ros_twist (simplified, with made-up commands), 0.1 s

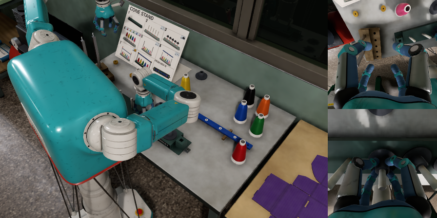R 330 68 62, -2 0 -100, -54 -84 1, 22, tips 0 -17 122, 16 0 122, 0 18 122, -18 0 123. L 360 392 325, 1 0 -100, 66 -75 0, 58, tips 0 35 123, 35 0 123, 0 -36 123, -36 0 123. Base. Camera -171 -786 1116, 40 56 -72, 81 -59 -1

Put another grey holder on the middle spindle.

right_twist: {linear: {x: -0.004, y: 0.000, z: -0.033}, angular: {x: 0.00, y: 0.00, z: 0.00}}
right_gripper: {position: 0.007}
right_thumb: {thumb_x: 0.000, thumb_y: 0.000, thumb_z: 0.000}
right_index: {index_x: 0.000, index_y: 0.000, index_z: 0.000}
right_middle: {middle_x: 0.000, middle_y: 0.000, middle_z: 0.000}
right_ring: {ring_x: 0.000, ring_y: 0.000, ring_z: 0.000}
left_twist: {linear: {x: 0.000, y: 0.000, z: 0.000}, angular: {x: 0.00, y: 0.00, z: 0.00}}
left_gripper: {position: 0.058}
left_thumb: {thumb_x: 0.000, thumb_y: 0.000, thumb_z: 0.000}
left_index: {index_x: 0.000, index_y: 0.000, index_z: 0.000}
left_middle: {middle_x: 0.000, middle_y: 0.000, middle_z: 0.000}
left_ring: {ring_x: 0.000, ring_y: 0.000, ring_z: 0.000}
cmd_vel: {linear: {x: 0.000, y: 0.000}, angular: {z: 0.00}}
